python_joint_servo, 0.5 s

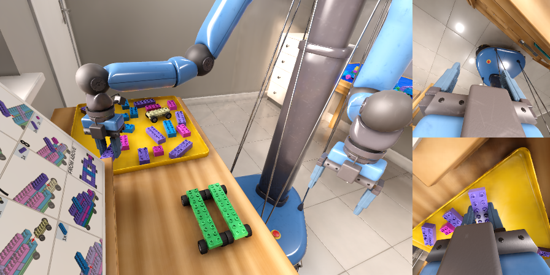R joints 7 28 67 0 -95 -48, 600 -276 52, 1 0 -100, 66 -75 0, 31. L joints 12 -20 132 0 -111 -12, 296 261 94, 0 0 -100, 0 -100 0, 94. Torso joints 664. Base. Camera 773 262 472, -61 -55 -57, -70 71 7
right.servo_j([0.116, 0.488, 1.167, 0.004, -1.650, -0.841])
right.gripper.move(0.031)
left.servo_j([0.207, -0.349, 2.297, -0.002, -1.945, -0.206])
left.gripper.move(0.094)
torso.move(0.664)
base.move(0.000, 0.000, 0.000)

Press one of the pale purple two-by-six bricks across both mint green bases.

right.servo_j([0.057, 0.437, 1.391, 0.002, -1.828, -0.688])
right.gripper.move(0.000)
left.servo_j([0.209, -0.350, 2.297, -0.001, -1.945, -0.208])
